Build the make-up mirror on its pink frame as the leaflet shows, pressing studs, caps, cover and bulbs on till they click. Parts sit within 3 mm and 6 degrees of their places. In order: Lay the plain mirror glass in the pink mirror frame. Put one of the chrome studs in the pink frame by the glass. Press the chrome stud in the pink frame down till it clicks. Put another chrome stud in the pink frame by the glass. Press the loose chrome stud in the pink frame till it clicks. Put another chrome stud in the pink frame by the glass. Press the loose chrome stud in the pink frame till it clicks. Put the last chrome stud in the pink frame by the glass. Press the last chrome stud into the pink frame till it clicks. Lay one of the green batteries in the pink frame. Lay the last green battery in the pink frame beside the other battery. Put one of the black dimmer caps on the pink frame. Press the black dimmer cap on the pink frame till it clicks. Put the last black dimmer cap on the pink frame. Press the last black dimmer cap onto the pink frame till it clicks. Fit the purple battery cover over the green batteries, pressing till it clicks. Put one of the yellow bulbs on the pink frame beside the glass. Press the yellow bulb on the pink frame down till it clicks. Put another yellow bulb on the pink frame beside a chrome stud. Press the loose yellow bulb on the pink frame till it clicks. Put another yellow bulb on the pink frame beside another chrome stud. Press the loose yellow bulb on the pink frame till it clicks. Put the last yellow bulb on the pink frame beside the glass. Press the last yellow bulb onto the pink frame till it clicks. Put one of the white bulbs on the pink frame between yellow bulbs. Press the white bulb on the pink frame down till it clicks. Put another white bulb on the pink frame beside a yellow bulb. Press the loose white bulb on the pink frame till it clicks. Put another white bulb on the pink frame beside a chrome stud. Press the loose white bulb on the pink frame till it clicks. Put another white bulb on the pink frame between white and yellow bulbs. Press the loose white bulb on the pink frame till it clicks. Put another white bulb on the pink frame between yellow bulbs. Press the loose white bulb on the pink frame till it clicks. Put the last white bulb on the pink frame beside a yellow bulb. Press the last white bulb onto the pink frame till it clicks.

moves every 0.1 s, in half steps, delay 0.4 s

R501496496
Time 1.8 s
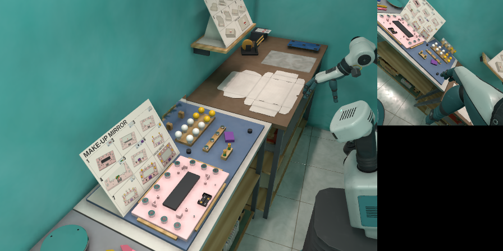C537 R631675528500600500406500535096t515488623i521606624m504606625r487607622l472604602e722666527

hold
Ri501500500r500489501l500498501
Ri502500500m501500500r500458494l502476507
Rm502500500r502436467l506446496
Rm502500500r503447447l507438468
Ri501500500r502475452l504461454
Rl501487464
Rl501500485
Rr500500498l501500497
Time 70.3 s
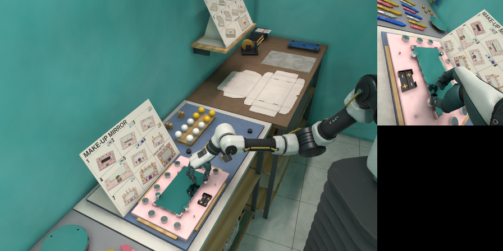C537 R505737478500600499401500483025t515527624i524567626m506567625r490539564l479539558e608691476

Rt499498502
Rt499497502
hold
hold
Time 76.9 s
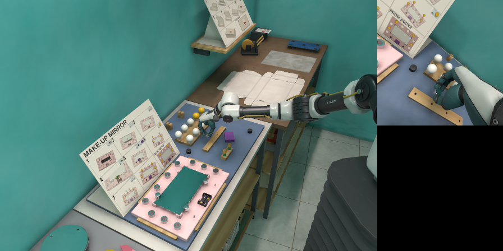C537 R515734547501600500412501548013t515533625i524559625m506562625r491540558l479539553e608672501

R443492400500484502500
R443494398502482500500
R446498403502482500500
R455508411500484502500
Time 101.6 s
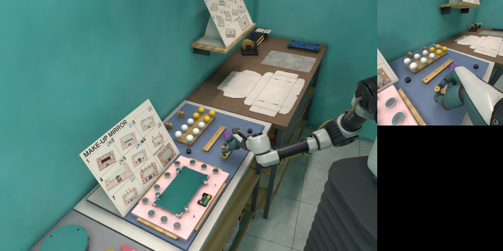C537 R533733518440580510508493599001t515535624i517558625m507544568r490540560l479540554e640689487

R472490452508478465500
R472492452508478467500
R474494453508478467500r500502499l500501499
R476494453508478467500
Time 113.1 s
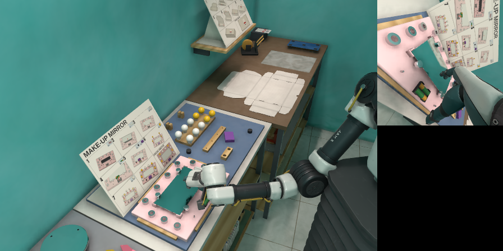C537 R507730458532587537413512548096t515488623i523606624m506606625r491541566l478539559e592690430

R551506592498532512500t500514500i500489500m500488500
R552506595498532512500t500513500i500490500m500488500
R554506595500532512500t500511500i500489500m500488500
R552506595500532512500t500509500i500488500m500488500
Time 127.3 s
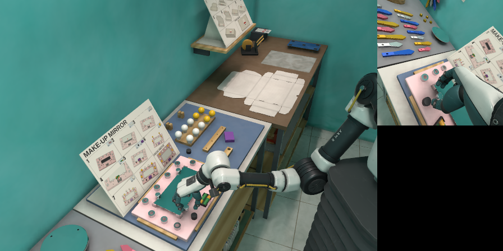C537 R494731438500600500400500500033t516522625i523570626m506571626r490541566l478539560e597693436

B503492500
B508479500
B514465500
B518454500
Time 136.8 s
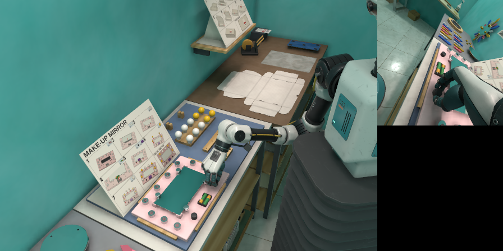C537 R521740476500600500436500423016t515530624i524561625m506561625r490543556l478542551e613698501

hold
Rt501508498i499496499m500497499
Rt500501500i500499500m500499500
Rt500498500i500502500m500502500
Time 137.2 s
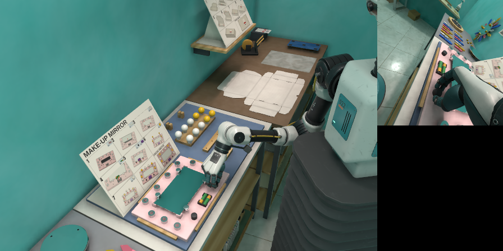C537 R521742476500600500436500423016t515530624i524561626m506562625r490543556l478542551e614698500

R498494498t500496500i500504500m500504500
R500484498t500495500i500507500m500506500r500499502l500499501
R499474496i500506500m500506500r500498504l500498504
R494476491t500499500i500503500m500503500r500499503l500499503
R486486485r500499506l501499506
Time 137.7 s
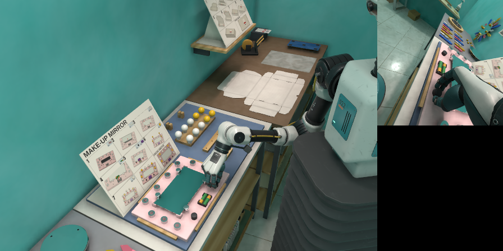C537 R521742476500600500436500423019t515529625i524563626m506563626r490543556l478542551e614698500

R480494478r500499505l501500503
R476500475r500500504l500500503
R483502483r500500502l500500502
R493502493r500500502
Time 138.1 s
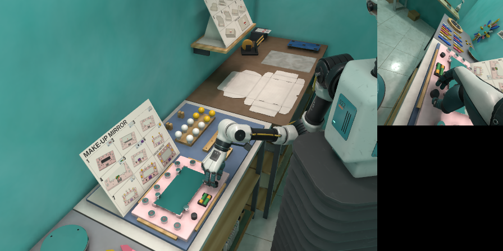C537 R521738476500600500436500423029t515525625i524569626m506569626r490541559l478540554e613698500

R502508498
R504514501l500500501
R504520499t499500500r500500501
R504526499
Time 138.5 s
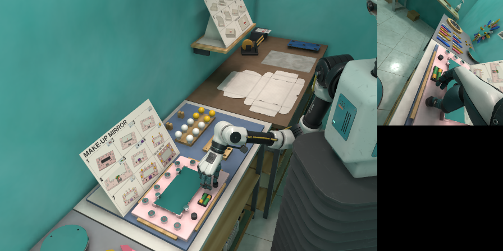C537 R517738472500600500436500423029t515525625i524569626m506569626r490541564l478540557e608699494

R504532499500500500500l501499501
R504536501t499498501
R504538499
hold
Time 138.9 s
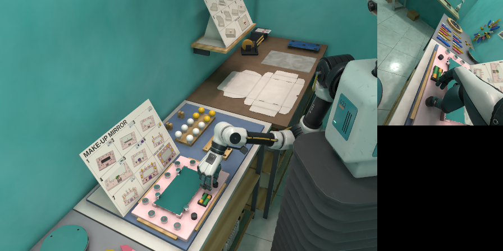C537 R517739472500600500436500423027t516526624i524569626m506569626r490541565l478540559e608699494

hold
hold
R506516499t498497502
R507494505t498490502i500506500m500506500
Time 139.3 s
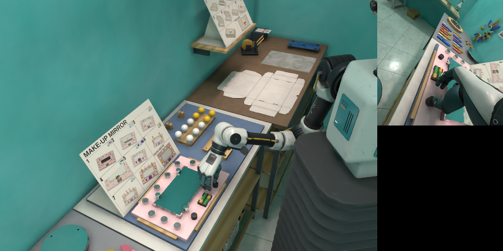C537 R517739472499600501436501423027t516526623i524569626m506569626r490541566l479539560e608700493

R510474534496490501500t499474501i500518500m500518500
R514458568496480501500t500469499i500521500m500521500
R520462593498474500500t501483498
R522478603498472500500t501496499i500507499
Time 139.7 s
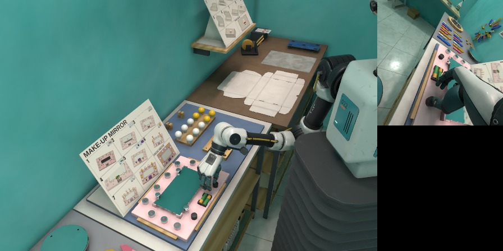C537 R517739472501600502436501423027t515527624i524569626m506569626r490541566l479539560e608700493

R526492606498472498500t501503500
R524502606498474498500
R524508604500476498500
R528510605500476498500t500501500
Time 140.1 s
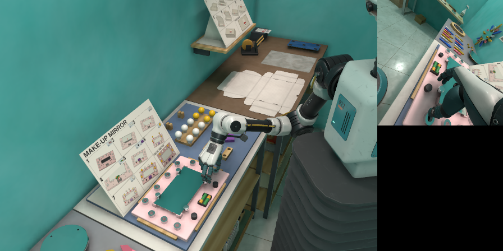C537 R519733484501600500445500416074t514499624i524589626m506589626r490541566l479539560e609692514

R530510603500476498500
R532510603500478500500
R534510604500478500500
R538510604500478500500
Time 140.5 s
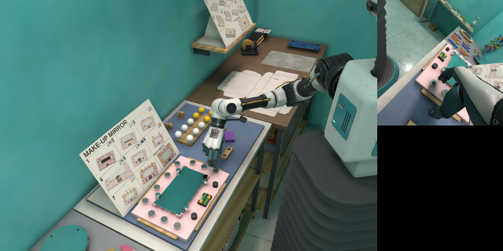C537 R525734507502600500462501407074t515502624i524591625m506590626r490541566l479539560e608673539

R541508603500478500500
R543506599500478502500
R539504588500480502500
R537502576500482502500
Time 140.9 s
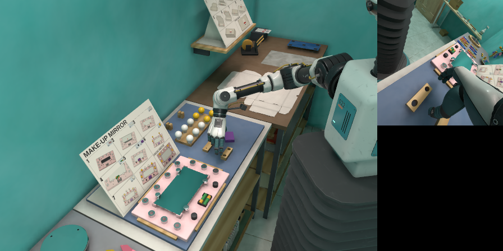C537 R532736529502600500478501403073t515503624i524591625m506590626r490541566l479539560e607660549

R529500554502486502500
R520500536502490500500
R509498518502494500500
hold
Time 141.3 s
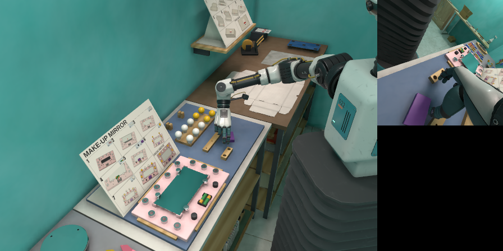C537 R540738550501600499493499400073t515503624i524591625m506590626r490541566l479539560e605655551

R500496498
hold
hold
hold
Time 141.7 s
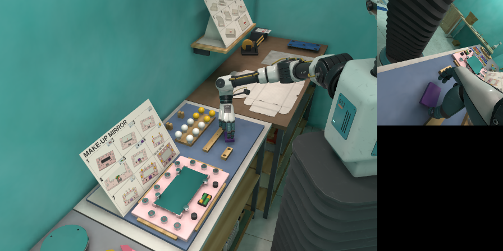C537 R544739559500600499500499400073t515503624i524591625m506590626r490541566l479539560e603655551

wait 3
R503506496500498500500
R505518497
R503526496500498498500
R501526496
R501520496
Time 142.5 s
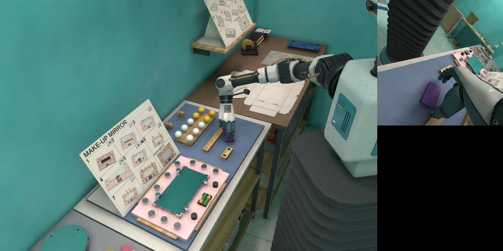C537 R544739559500600500501500400073t515503624i524591625m506590626r490541566l479539560e603655551

R503512496
R500504498500500500500
R500500498t500505500i500494500m500495499
hold
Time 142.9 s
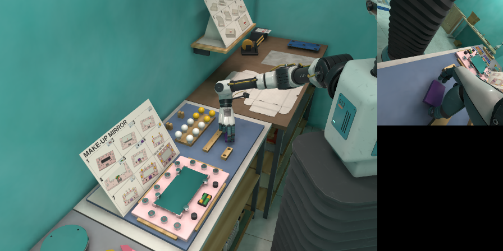C537 R544745559500600500502500400073t515503624i524591625m506590626r490541566l479539560e601661547

R501496496500502500500t500505500i500494500m500495500
R501496496t500505500i500494500m500495500
Rt500505500i500494500m500495500
Rt499500500i500499500m500499500
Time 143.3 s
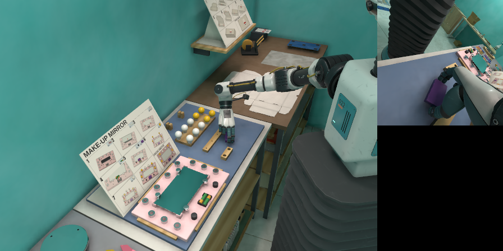C537 R545747559501600499502499400068t515505624i524588625m506588625r490541566l479539560e600663545

Rt500507500i499498500m500498500r500500499l500500499
Rt501514500i499495500m500496500r500500497l500500497
R499486494t501519499i499492500m500493499l501500497
R494470487500502500500t501517499r500500497
R482456464500506498500i499490499m500491498r500500497l501501497
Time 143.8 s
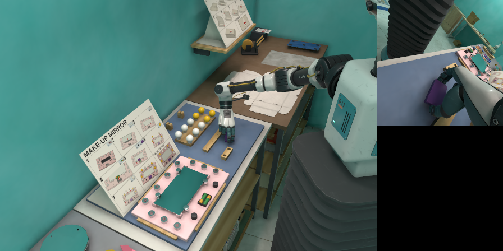C537 R545747559501600499501499400062t515507624i524583625m506584625r490541566l479539560e600663545

R467454433501510496500
R457458409501512496500r500500497
R455466401501512496500r500500497l500500498
R455474397500514498500
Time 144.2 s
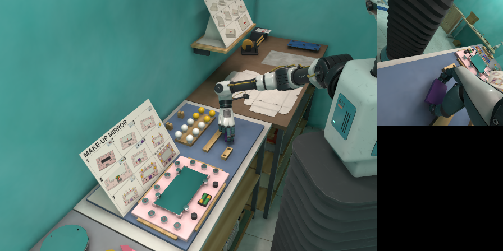C537 R544744558501600499500499400060t515509625i524584625m506584625r490540563l479539557e601661547

R456480393500514500500t501517498r500501497l500500498
R458484391500514500500
R460484391500514500500
R463484388500516500500i500492500m499493499r499501499l500501499
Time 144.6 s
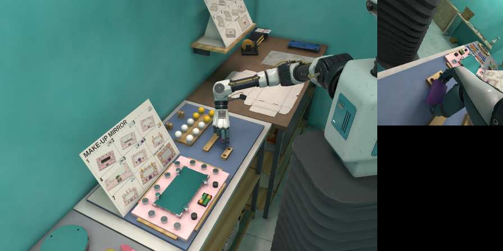C537 R536736542503600500493500400059t515509625i524583625m507583625r490540560l479540554e604658549

R465486388500516502500
R467488389500516502500
R467488389499516504500t501517499m500492499r500501499l500501499
R467488387499516504500
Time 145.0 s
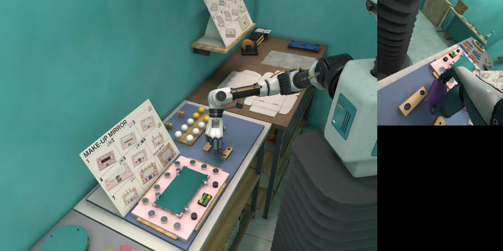C537 R527733520504600500483501401060t515509624i524583625m507583625r491541557l479540552e603668543

R469490387502518502500
R471496387502518502500
R473504388500518502500
R476514394500516502500
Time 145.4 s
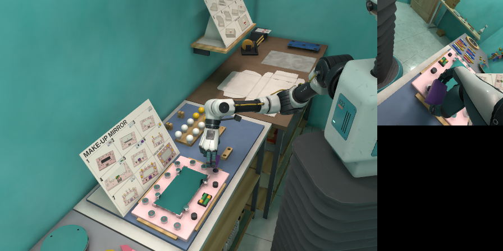C537 R520731497503600500471500404060t515509624i524583625m506583625r490542557l478541551e601683528

R480522407502516502500
R485524426502514502500
R491520450502510502500
R495510471500506502500
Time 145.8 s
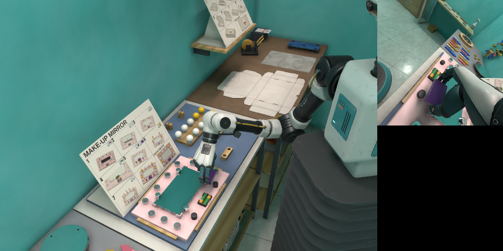C537 R513731474501600499459500409060t515509624i524583625m506583625r490543556l478542551e597696500

R498502487500502502500
hold
hold
hold
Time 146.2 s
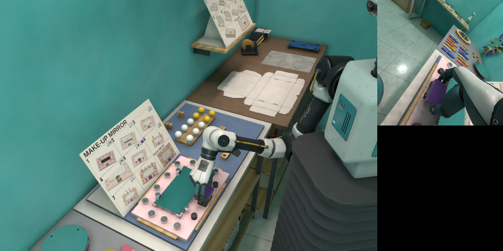C537 R510736458500600500451500413060t515509624i524583625m506583625r490543556l478542551e597700479

hold
R503500496498500500500
R503504496496500497500
R502506498
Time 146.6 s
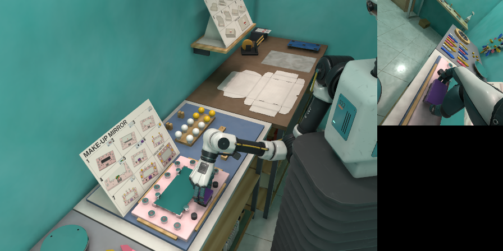C537 R509736457500600500450500413060t515509624i524583625m506583625r490543556l478542551e597700477

R500506500
R500508498
R502508498
R502508498
R500508498
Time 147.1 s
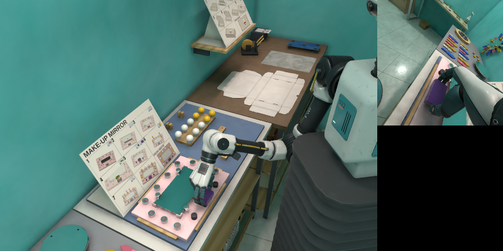C537 R510737456501600498450499413060t515509624i524583625m506583625r490543556l478542551e597700478

R500508498
R500506498
hold
hold
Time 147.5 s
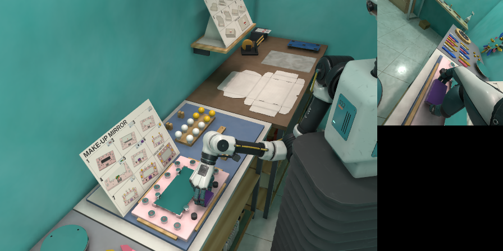C537 R510740457501600498450499413060t515509624i524583625m506583625r490543556l478542551e597700478

hold
R502500498t503528496i499485499m500487498r500500501l500500501
R502502498t504543489i498477496m499479495
R502508498t504546487i498476496m499478494
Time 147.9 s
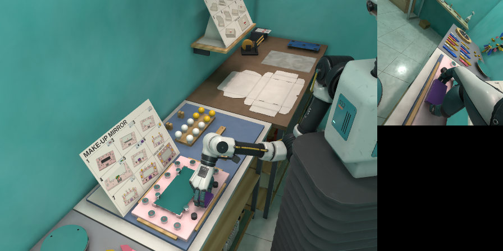C537 R510741457501600498450499413060t515509624i524583625m506583625r490543556l478542551e597700478

R504514499t505547486i498475495m499477494r500501499
R504520499l500500499
R506526499
R506526499t504547486
hold
R506524499
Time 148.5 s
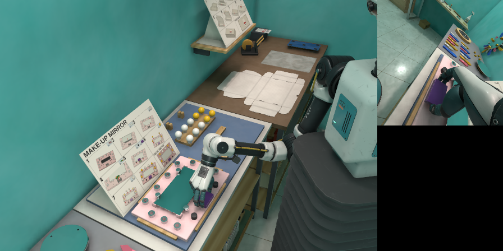C537 R510742457500600498450498414058t515510624i524582625m506583625r490543557l478542552e597700478

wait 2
R504516499t503540491i498479497m500481496
R504508499t502528496i499486499m500487498
R502504498t501509500i500495500m500495500
R502498498t500499500i500501500m500501500
R502496498t500497500i500503500m500503500
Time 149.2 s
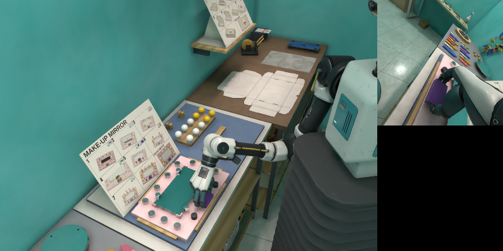C537 R510742457499600498450498414058t515510624i524582625m506582625r490543556l478542551e598700478

Rt500496500i500505500m500505500
R502496498t500493500i500508500m500508500r500498503l501499504
R500490498t500507500i500494500m500494500r500497510l501497509
R500472500t500505500i500498500m500498500
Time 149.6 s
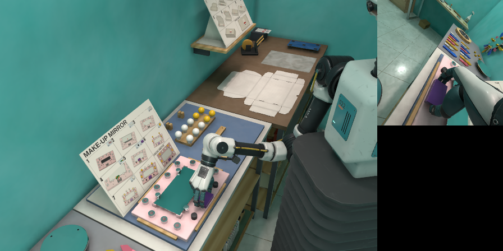C537 R510742456501600498450499414062t515507624i524584625m506584625r490543556l478542551e597700478

R500456510t501512500i500494500m500494500r500499505l501499504
R500456545500506500500t500501500i500499500m500499500r500500502l500500501
R501468584500512498500t500506500i500496500m500496500r499500500l500501499
R501480608500516498500i500496500m500495500r500500501l500500501
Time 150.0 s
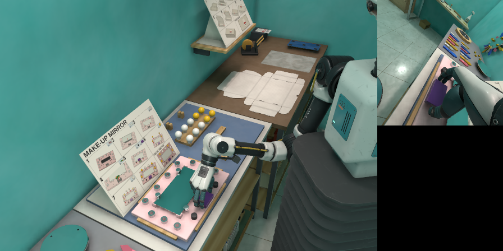C537 R510741457501600498450499413065t515506624i524586626m506586625r490541562l478539557e597700478

R500484614500516498500i500495500m500495500
R500488612500516498500t500504500i500495500m500495500
R499490609500516498500t500504500i500495500m500495500
R498492611500516498500t500504500i500498500m500498500l500500499
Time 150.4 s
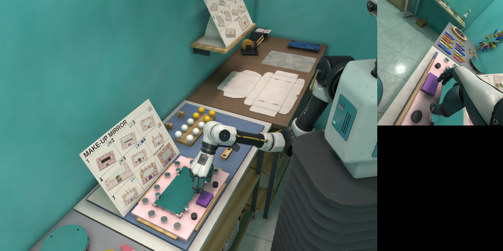C537 R510733468501600498445499416055t515513624i524582626m506582625r490540565l478539559e598699489

R498492611500514498500t500502500i500498500m500498500l501500500
R500494614500514498500t500504499i500497499m500497499l500500499
R498494611500516500500t499500500i500499500m500499500l501500500
R500494612502516500500t500499500
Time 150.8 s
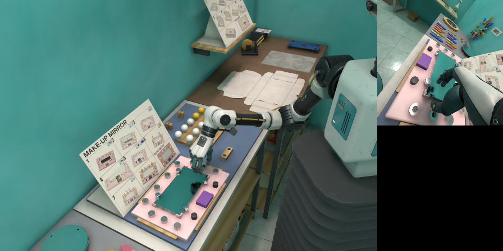C537 R510732490502600498437500422045t515517624i524577626m506577625r490540566l479539560e601691515

R502492612502516498500
R502490612502516498500
R504492613500518500500
R506492613502518500500
